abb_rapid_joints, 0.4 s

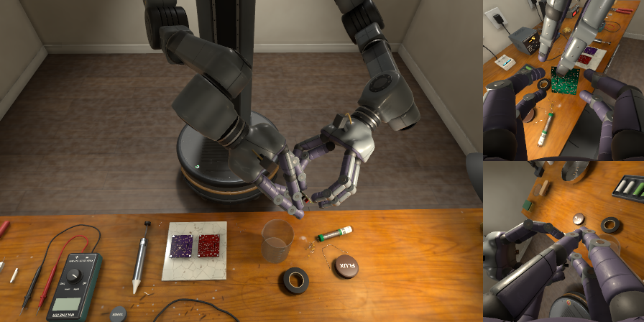R joints 49 -12 -21 60 44 -77 88, 809 161 966, 20 71 -68, 54 -65 -53, 0, tips 22 26 173, 22 38 189, -22 9 184, -22 -8 183. L joints 25 37 -20 77 -92 53 -160, 778 187 931, 54 -65 -53, -82 -54 -18, 66, tips 22 44 176, 22 -42 176, -22 -42 176, -22 42 176. Torso joints 666. Camera 1146 29 1473, -63 2 -77, 2 100 1
T_ROB_R: MoveAbsJ [49.1,-11.6,-20.8,59.7,44.0,-76.6,88.5], vmax, fine, tool0;
T_ROB_R: g_MoveTo 0.0;
T_ROB_R: Set_thumb [22.1,26.1,173.4];
T_ROB_R: Set_index [22.1,37.6,189.3];
T_ROB_R: Set_middle [-22.1,9.2,183.7];
T_ROB_R: Set_ring [-22.1,-8.1,183.0];
T_ROB_L: MoveAbsJ [24.9,37.2,-19.8,76.8,-92.5,53.2,-160.3], vmax, fine, tool0;
T_ROB_L: g_MoveTo 66.4;
T_ROB_L: Set_thumb [22.2,44.0,175.7];
T_ROB_L: Set_index [22.1,-41.6,175.7];
T_ROB_L: Set_middle [-22.1,-42.1,175.6];
T_ROB_L: Set_ring [-22.1,42.1,175.9];
Set_torso [666.0];

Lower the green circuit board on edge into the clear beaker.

T_ROB_R: MoveAbsJ [49.1,-11.6,-20.8,59.7,44.0,-76.7,88.5], vmax, fine, tool0;
T_ROB_R: Set_thumb [22.1,43.3,161.7];
T_ROB_R: Set_index [22.1,12.5,186.4];
T_ROB_R: Set_middle [-23.1,2.8,181.8];
T_ROB_R: Set_ring [-22.1,-3.3,181.3];
T_ROB_L: MoveAbsJ [24.6,37.7,-19.7,77.6,-92.6,53.2,-159.4], vmax, fine, tool0;
T_ROB_L: g_MoveTo 75.5;
T_ROB_L: Set_thumb [22.2,47.2,175.5];
T_ROB_L: Set_index [22.1,-47.7,175.5];
T_ROB_L: Set_middle [-22.1,-47.1,175.6];
T_ROB_L: Set_ring [-22.1,47.1,175.9];
